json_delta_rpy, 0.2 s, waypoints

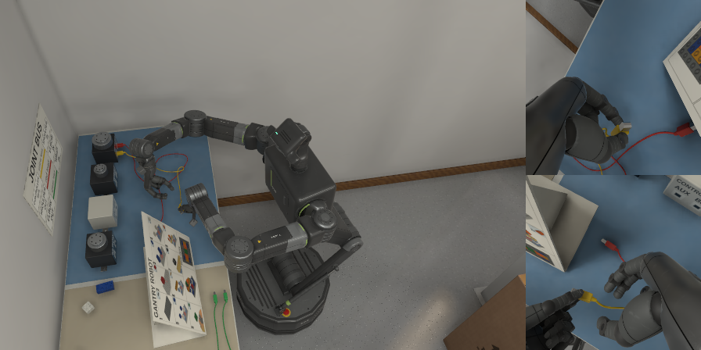R 476 -225 184, -63 42 -65, 70 -5 -71, 32, tips 15 23 124, 24 70 125, 6 70 125, -10 41 66, -21 39 60. L 437 -165 116, 57 -55 -61, 70 -6 71, 2, tips 17 -34 124, 20 -57 126, 7 -45 63, -10 -43 56, -22 -41 51. Base. Camera 606 848 1652, -28 -54 -79, -90 43 3

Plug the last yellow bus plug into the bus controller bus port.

{"right": {"position": {"x": -5.9, "y": 19.0, "z": -29.5}, "rotation": {"roll": -0.1, "pitch": -0.2, "yaw": -0.4}, "grip": 0.34, "thumb": {"thumb_x": 0.0, "thumb_y": 0.1, "thumb_z": 0.0}, "middle": {"middle_x": -0.4, "middle_y": 0.4, "middle_z": 0.1}, "ring": {"ring_x": 0.0, "ring_y": 0.1, "ring_z": -0.3}, "little": {"little_x": -0.7, "little_y": 1.0, "little_z": -1.5}}, "left": {"position": {"x": -0.3, "y": 0.0, "z": 0.0}, "rotation": {"roll": 0.0, "pitch": 0.1, "yaw": 0.0}, "grip": 0.00, "thumb": {"thumb_x": 3.2, "thumb_y": -19.8, "thumb_z": -7.5}, "index": {"index_x": -0.3, "index_y": 19.7, "index_z": -9.0}, "middle": {"middle_x": 0.0, "middle_y": -0.1, "middle_z": 0.0}, "ring": {"ring_x": -0.2, "ring_y": -0.3, "ring_z": -0.4}, "little": {"little_x": 0.4, "little_y": 0.0, "little_z": 0.1}}}
